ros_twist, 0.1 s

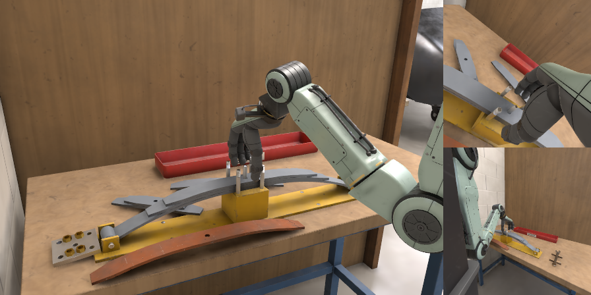R 534 -96 138, 3 -1 -100, 85 -53 3, 74, tips 19 10 148, 27 102 150, 5 103 150, -16 114 146. Base. Camera 85 653 516, 53 -77 -35, -82 -57 0

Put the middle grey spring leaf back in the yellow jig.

twist: {linear: {x: -0.001, y: 0.000, z: 0.097}, angular: {x: 0.00, y: 0.00, z: 0.00}}
gripper: {position: 0.074}
thumb: {thumb_x: 0.000, thumb_y: 0.000, thumb_z: 0.000}
index: {index_x: 0.000, index_y: 0.000, index_z: 0.000}
middle: {middle_x: 0.000, middle_y: 0.000, middle_z: 0.000}
ring: {ring_x: 0.000, ring_y: -0.018, ring_z: 0.000}
cmd_vel: {linear: {x: 0.000, y: 0.000}, angular: {z: 0.00}}
